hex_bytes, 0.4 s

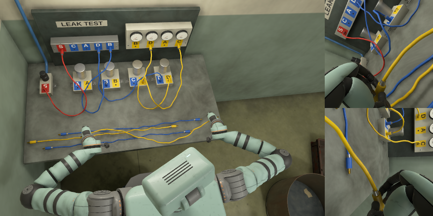R 469 1242 522, 52 81 29, -47 -2 88, 0, tips 15 27 90, 16 49 91, 5 30 64. L -221 1272 402, -24 97 6, 33 14 -93, 0, tips 16 -29 90, 15 -49 91, 5 -28 67. Base. Camera 1340, 13 90 41, 99 -14 0

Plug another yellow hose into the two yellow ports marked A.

807A7064E5F08A45ADFFF8008008008008008008008008008E36787CC867B3460FFFF800800800800800800800800800800800800
